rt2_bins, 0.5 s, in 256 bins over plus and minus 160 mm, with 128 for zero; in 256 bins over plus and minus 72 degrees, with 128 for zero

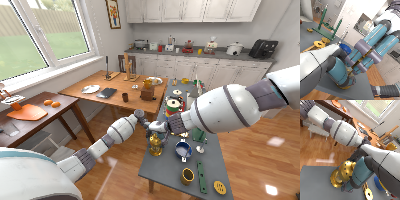R 531 200 127, 1 -1 -100, 26 97 -1, 100, tips 22 -2 153, 30 118 155, 6 119 155. L 533 199 52, -76 -51 -40, -56 83 0, 48, tips 20 -21 153, 29 -89 154, 6 -91 154. Base. Camera 190 43 701, 70 41 -59, 51 -86 0

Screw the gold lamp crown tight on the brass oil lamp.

0 127 131 129 129 127 215 39 128 128 128 128 128 128 128 128 128 128 128 128 128 128 128 183 128 128 128 128 128 128 128 128 128 128 128 128
